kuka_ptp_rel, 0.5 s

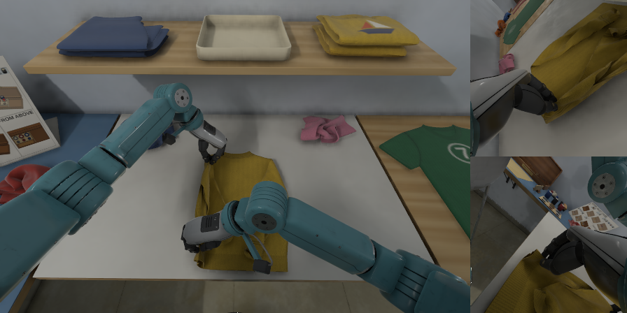R joints 34 17 -61 113 48 -65 -19, 309 80 47, 0 16 -99, 3 99 16, 0, tips 17 41 123, 22 54 125, 5 54 124. L joints 62 8 -43 57 61 -83 -57, 563 76 57, -1 18 -98, -6 98 18, 0, tips 15 -39 125, 22 -52 126, 6 -49 125. Torso joints 312. Base. Head 0 50. Camera 144 0 564, 65 0 -76, 0 -100 0

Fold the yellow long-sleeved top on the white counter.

R: PTP_REL {A1 -3.25, A2 5.42, A3 2.07, A4 1.07, A5 5.41, A6 7.36, A7 -6.34}
L: PTP_REL {A1 2.56, A2 -4.87, A3 -3.33, A4 -5.15, A5 -3.89, A6 -0.08, A7 2.98}
